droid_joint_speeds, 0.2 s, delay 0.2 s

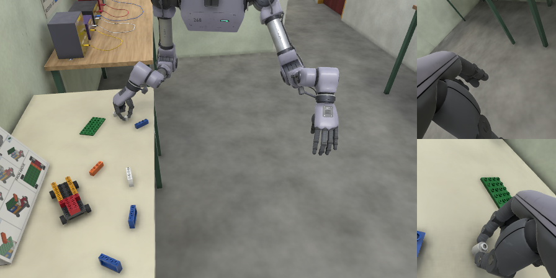R joints -12 3 119 -29 -87 58, 359 -370 22, 0 0 -100, 50 -87 0, 2, tips 14 33 124, 21 58 125, 5 43 72, -11 40 64, -27 37 57. L joints 26 26 93 25 -82 1, 592 425 134, 0 0 -100, -100 0 0, 96, tips 15 12 123, 26 -105 124, 5 -106 125, -16 -106 122, -40 -102 103. Torso joints 387. Base. Camera 1510 144 846, -78 -9 -62, -11 99 0

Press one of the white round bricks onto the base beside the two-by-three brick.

[0.19, 0.23, 0.19, 0.24, -0.29, -0.28, 1.00, 0.000, 0.000, 0.000, 0.000, 0.000, 0.000, 0.000, 0.000, -0.009, 0.000, 0.000, -0.014, 0.000, 0.000, -0.008, 0.00, -0.01, 0.00, 0.00, 0.00, 0.00, 0.00, 0.000, 0.000, 0.000, 0.000, 0.000, 0.000, 0.000, 0.000, 0.000, 0.000, 0.000, 0.000, 0.000, 0.000, 0.000, 0.000, 0.000, 0.000, 0.00]
